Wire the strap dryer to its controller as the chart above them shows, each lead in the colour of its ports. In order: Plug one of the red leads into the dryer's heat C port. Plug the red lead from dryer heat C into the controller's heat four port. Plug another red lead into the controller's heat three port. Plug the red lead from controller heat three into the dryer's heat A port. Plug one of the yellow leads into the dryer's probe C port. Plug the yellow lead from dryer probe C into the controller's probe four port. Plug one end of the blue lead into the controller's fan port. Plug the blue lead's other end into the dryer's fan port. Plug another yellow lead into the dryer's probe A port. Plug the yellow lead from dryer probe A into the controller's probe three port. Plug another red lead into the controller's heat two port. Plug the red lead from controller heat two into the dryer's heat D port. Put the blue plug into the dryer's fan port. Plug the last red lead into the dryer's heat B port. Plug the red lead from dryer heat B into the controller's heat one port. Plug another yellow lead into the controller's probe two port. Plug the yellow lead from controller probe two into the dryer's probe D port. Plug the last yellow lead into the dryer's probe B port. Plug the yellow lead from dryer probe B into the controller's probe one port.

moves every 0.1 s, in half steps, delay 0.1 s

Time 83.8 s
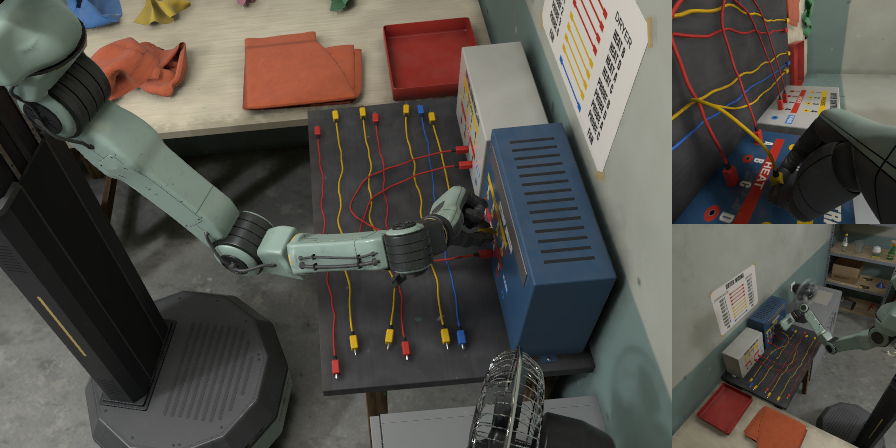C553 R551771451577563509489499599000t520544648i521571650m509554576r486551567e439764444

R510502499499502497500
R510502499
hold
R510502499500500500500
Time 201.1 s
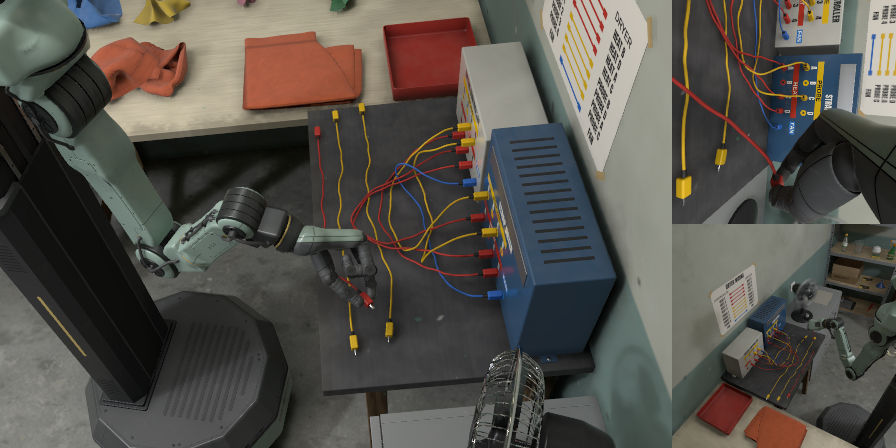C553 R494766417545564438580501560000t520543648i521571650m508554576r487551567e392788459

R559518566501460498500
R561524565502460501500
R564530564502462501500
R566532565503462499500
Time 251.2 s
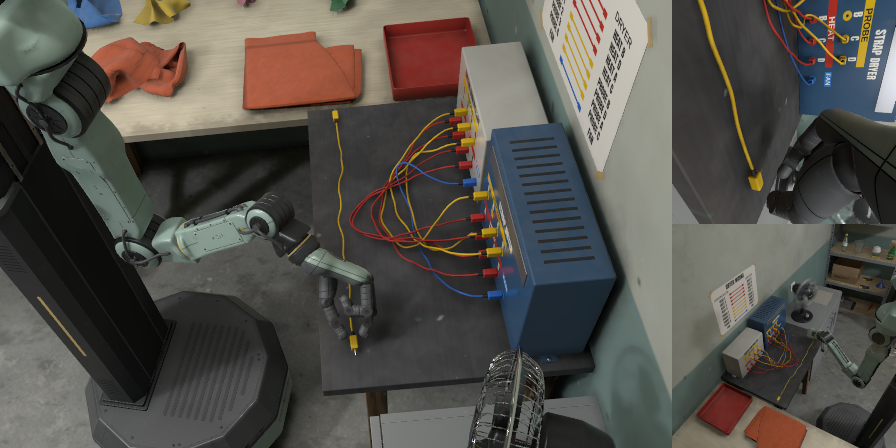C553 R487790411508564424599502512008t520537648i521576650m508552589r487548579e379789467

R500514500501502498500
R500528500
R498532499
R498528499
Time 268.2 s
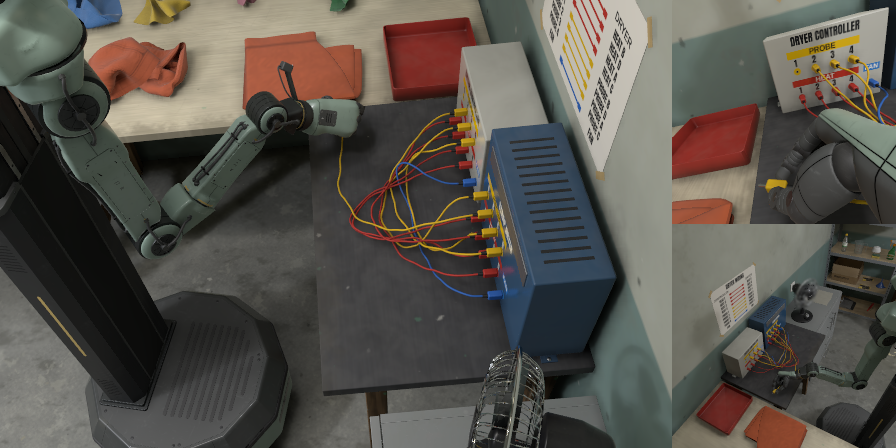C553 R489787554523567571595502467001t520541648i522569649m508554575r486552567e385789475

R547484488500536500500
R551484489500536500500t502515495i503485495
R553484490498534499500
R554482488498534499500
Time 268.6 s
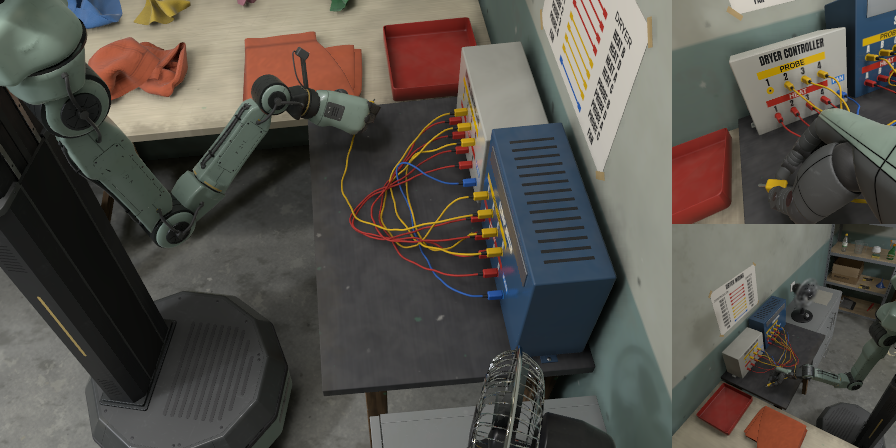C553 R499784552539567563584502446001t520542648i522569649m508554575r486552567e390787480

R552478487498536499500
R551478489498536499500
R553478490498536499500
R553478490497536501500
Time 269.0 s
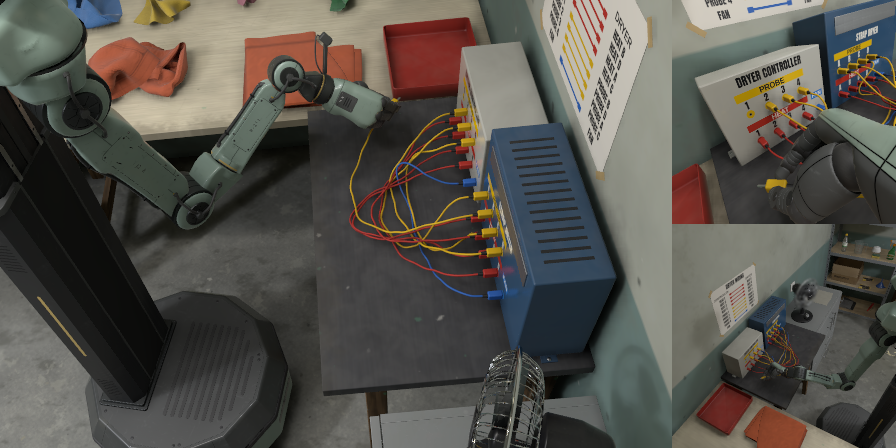C553 R513779548557567548564501423001t520542648i523569650m508554575r486552567e403783492

R550478491499536502500
R549478492500536500500
R548478494498536499500
R544480496497536501500
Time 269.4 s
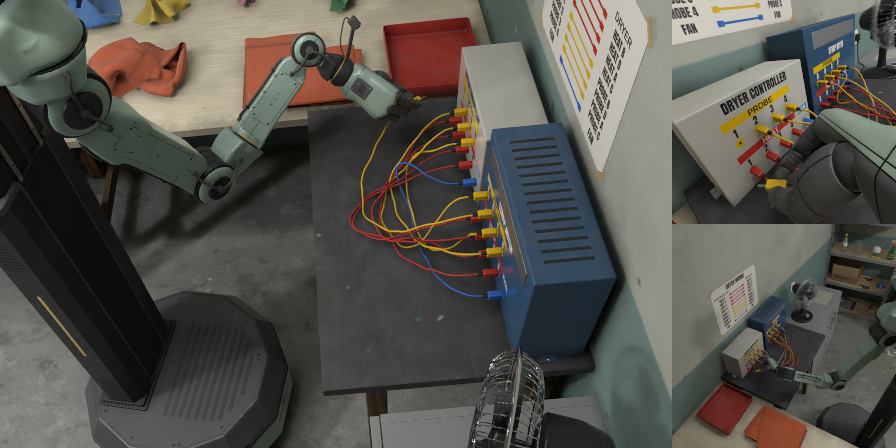C553 R525774545568567531540501409001t520542648i523569650m508554575r486552567e415775504

R543484498500536500500
R540488499500534500500t503515495
R533492499497528501500t503512497i501487496
R525496501497522501500t503511497i501489496
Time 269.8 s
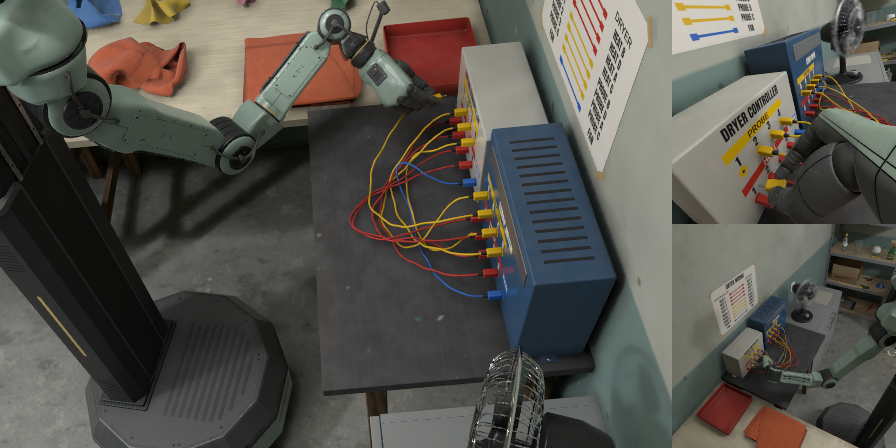C553 R534771544573567511515500401001t521542648i523569650m508554575r486552567e426763514

R521500501500512500500t502509498i500491497
R519502500t502506499i500495498
R513502498
hold
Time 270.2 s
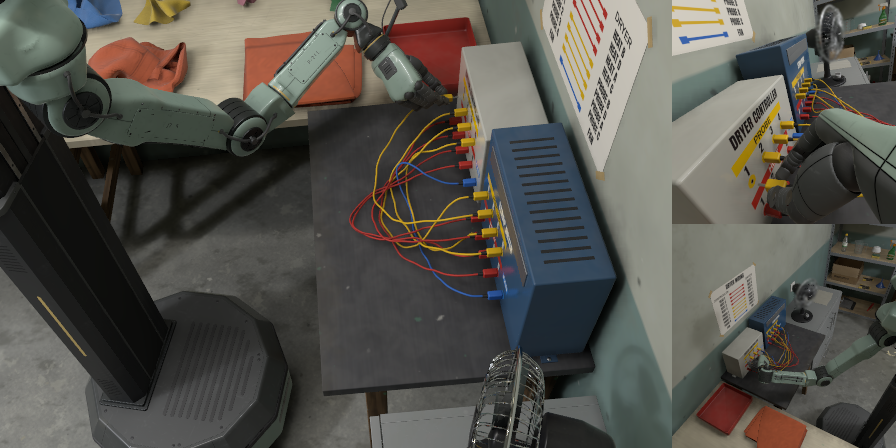C553 R539771544574567505507500400002t522541648i521570650m508554575r486552567e430759516

Rt501506498i501494498
hold
hold
R503498499501500503500
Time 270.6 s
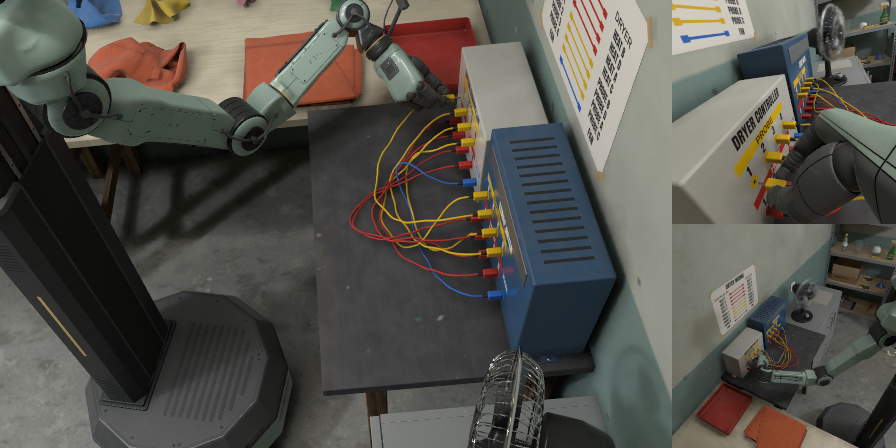C553 R539772544574567505507500400002t522541648i522570650m508554575r486552567e430759516

R508496498500500504500t500509497i501490497m500500501
R510498499t501511497i502489496
R509500501
R509498501t501511497i502488496
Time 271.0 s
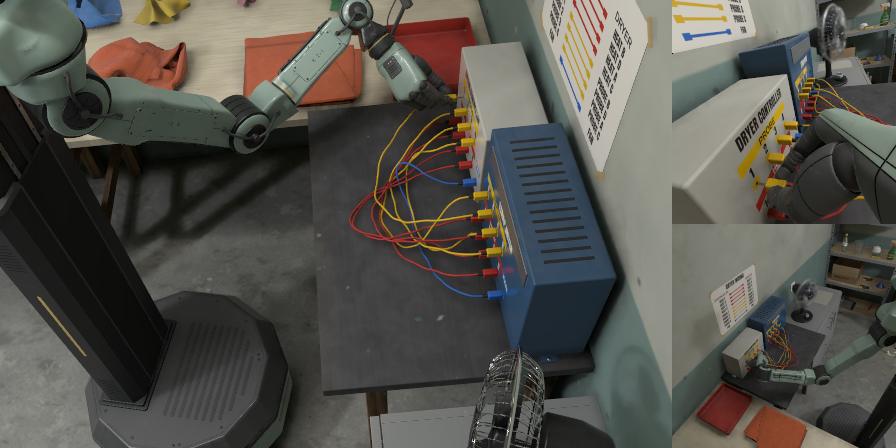C553 R541771544573569505507500400001t522542648i522570649m508554576r486552567e432758516

R506498501
R506500501m500500499
R508500502t501512496i502487496
Rt502515495i503484494
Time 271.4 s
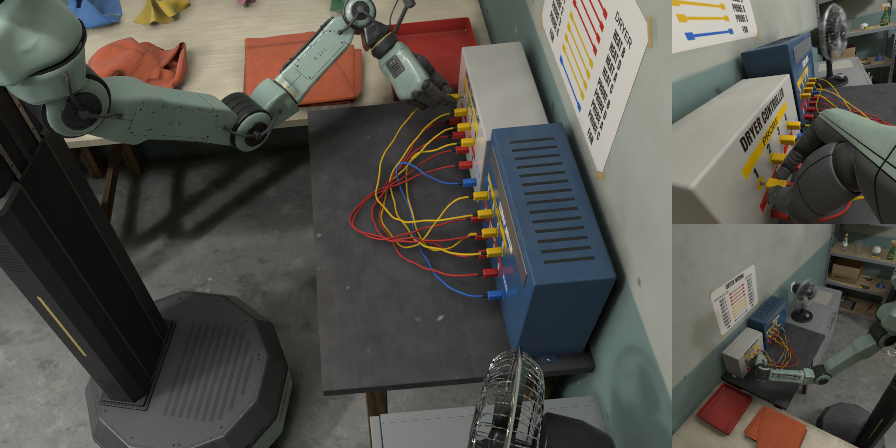C553 R542771544573569505507500400001t521542648i522570649m508554576r486552567e432757517

R504502500t502518494i503482493
R504502500t503520493i504479492
Rt503523491i504476490
Rt503526490i505474489
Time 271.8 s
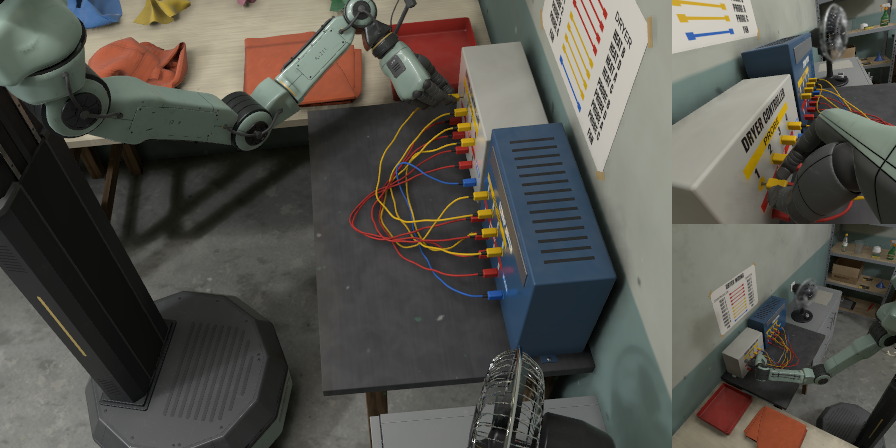C553 R542771544573569505507500400000t521542648i522569649m508554575r486552567e433757517

R506506501501498491500
R508510502502498485500t503525490
R510508503502500489500i505474488
R510502503500500496500
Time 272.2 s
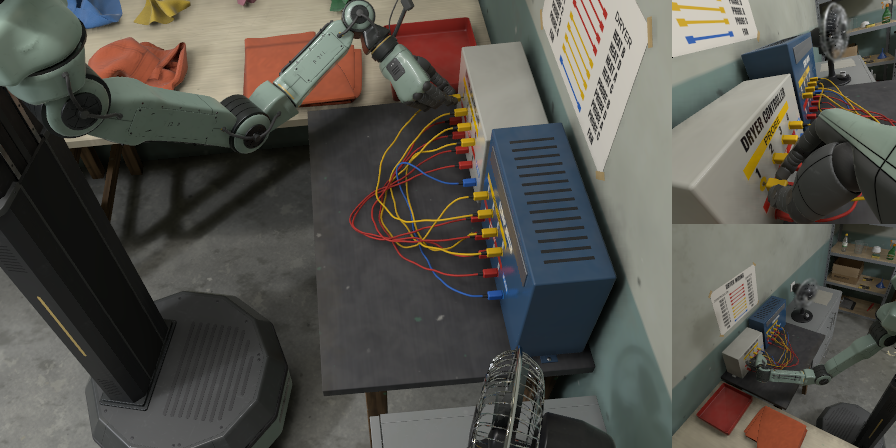C553 R543772544577564506508500400000t521543648i521569650m508554575r486552567e431758516

hold
R510504503
hold
hold
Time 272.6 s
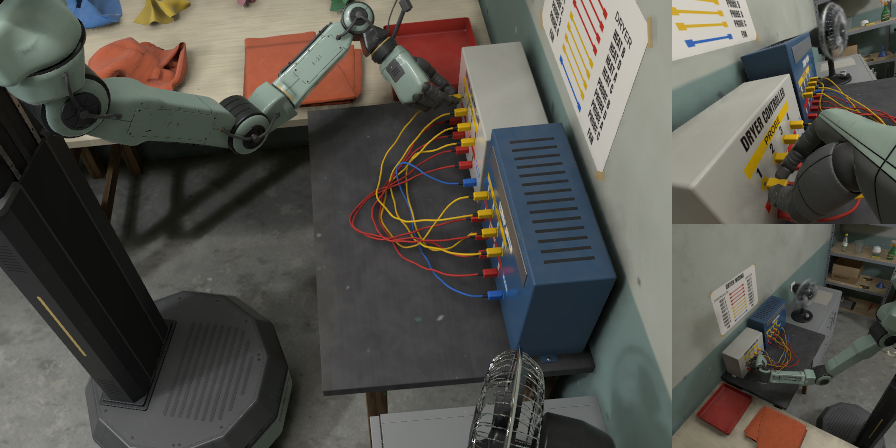C553 R543772544577563505507500400000t521543648i522570649m508554575r486552567e431758516

R512502503
R517500503
R519500504
R519502504
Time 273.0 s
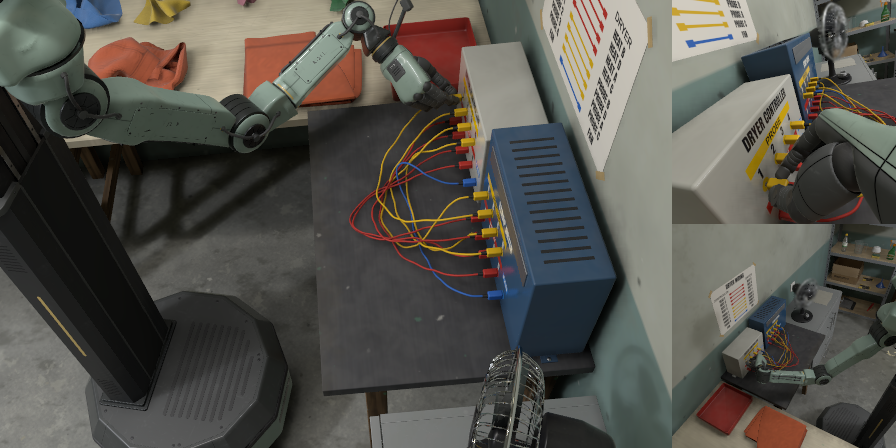C553 R544771544577563505507500400000t521543647i522570649m508554575r486552567e432757516

hold
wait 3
Rt502512496i502486495
R506504501t501500500i500499500
R504504500t500499500i500501500
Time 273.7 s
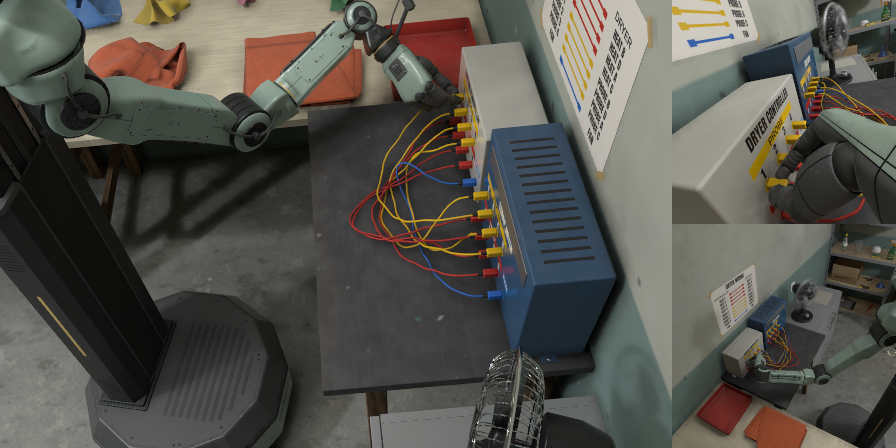C553 R545771544577563505507500400000t520543648i522570649m508554575r486552567e432757516

R503504499
R501502498t500499500
R497496498i500501500
R489486498t500499500
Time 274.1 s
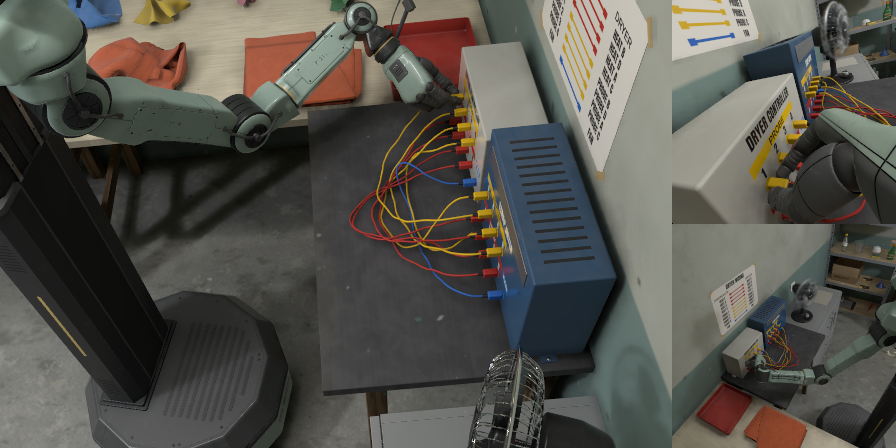C553 R545772544577563506508500400004t520540648i522572650m508554575r486552567e432758516

R482472499
R469458498t500500499
R453450497t500498500i500501500m500499505r500498504
R434456497i499502500r501497508
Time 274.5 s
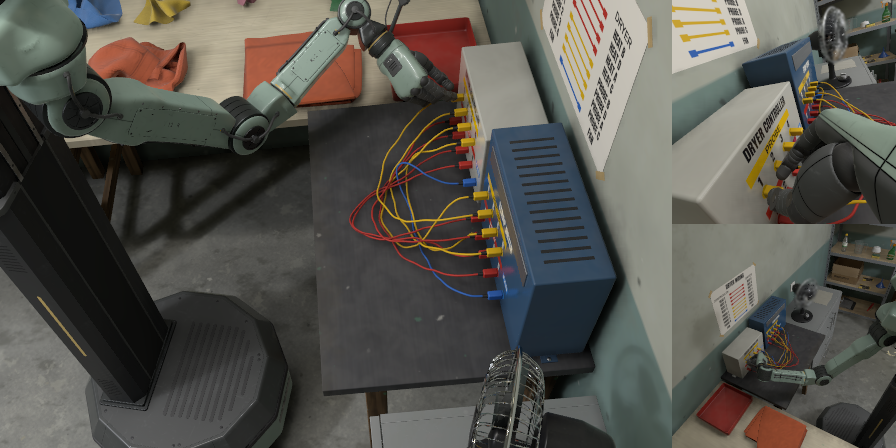C553 R539765543577563506508500400004t520540647i522573650m508554575r486552567e428760516

R422468497t499498501m500499509r501497508
R447484499t499498501m500500505r500499507
Rr500500505
R501502498499502502500i500501500m500500503r500500503
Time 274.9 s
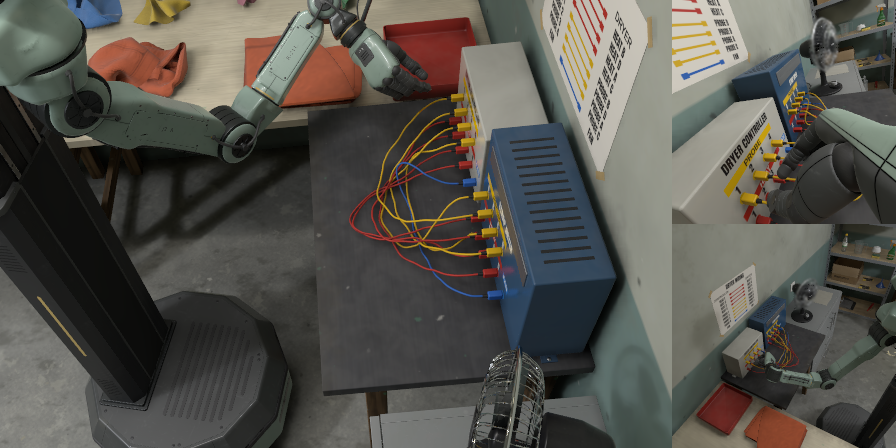C553 R526758543578563506508500400008t520537648i521575650m508553584r486549577e423764515

Rr500500502
hold
R493496500t500498500i500502500m499500503
R461482500t500494500i499505500
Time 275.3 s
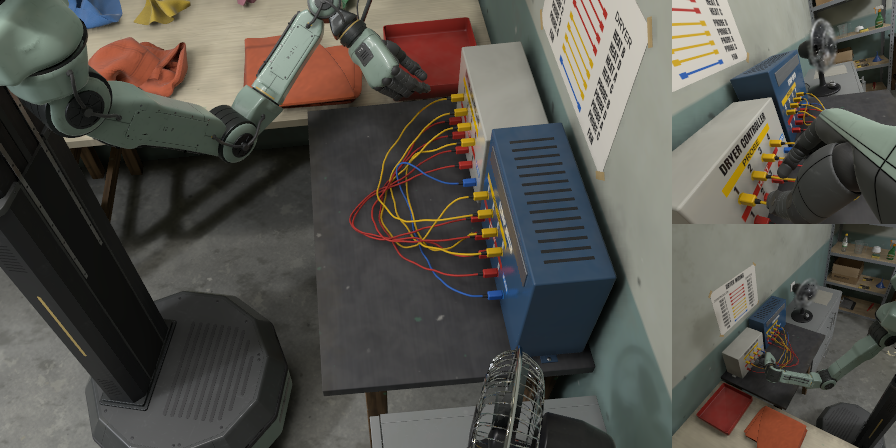C553 R527759543577563505507500400009t519537649i521576650m508552586r486549580e423764516

R431470498t500491500i499508500m500500503
R427474498t500489500i498511500
R438488495t500489500i499512500
R460500497t500489500i499512500
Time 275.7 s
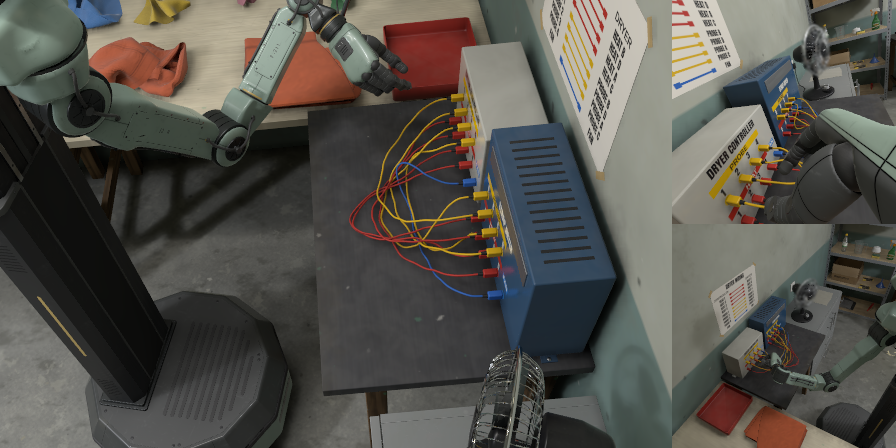C553 R513754543577563506508500400024t519527649i520586650m508552590r486549580e416768515

R478508498t500492500i500508500
hold
R497502501
hold
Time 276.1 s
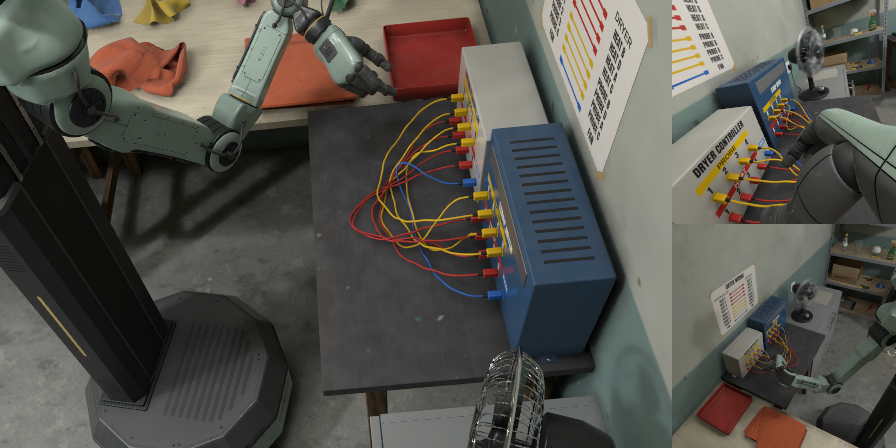C553 R509754542577563506507500400038t519517649i519595650m508552590r486549580e414770514

hold
hold
hold
hold
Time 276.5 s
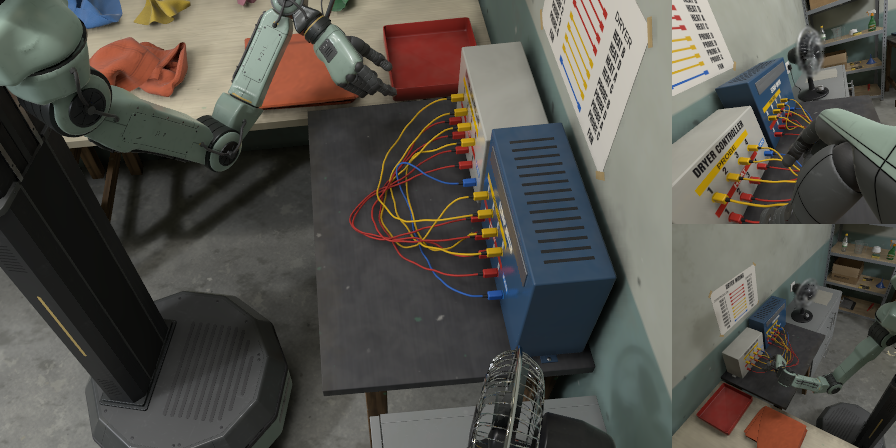C553 R509755542577563505507500400038t519517649i519596650m508552590r486549580e414770514

hold
hold
hold
hold
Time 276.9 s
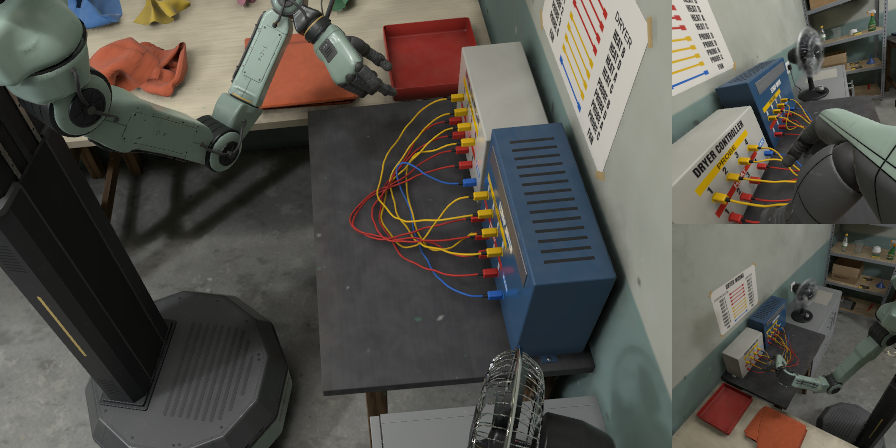C553 R509754542577563505507500400038t519517649i519596650m508552590r486549580e414770514

done
